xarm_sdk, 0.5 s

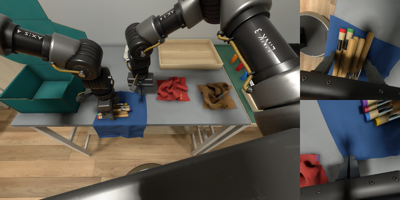R 512 -73 14, 0 0 -100, 27 96 0, 3. L 444 79 16, 1 0 -100, 99 -15 1, 73. Base. Head -14 55. Camera 119 -17 514, 56 -14 -82, -24 -97 0
right.set_servo_cartesian([511.7, -72.5, 13.5, 179.9, -0.1, 164.4])
right.set_gripper_position(20)
left.set_servo_cartesian([443.7, 79.4, 15.6, 179.7, -0.2, 81.6])
left.set_gripper_position(563)
base.move(0.0, 0.0, 0.0)
head.move(-13.9, 55.1)

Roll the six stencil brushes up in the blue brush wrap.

right.set_servo_cartesian([511.8, -72.3, 11.4, 179.8, -0.1, 164.3])
right.set_gripper_position(39)
left.set_servo_cartesian([444.2, 79.4, 15.4, 179.8, -0.2, 81.6])
left.set_gripper_position(547)
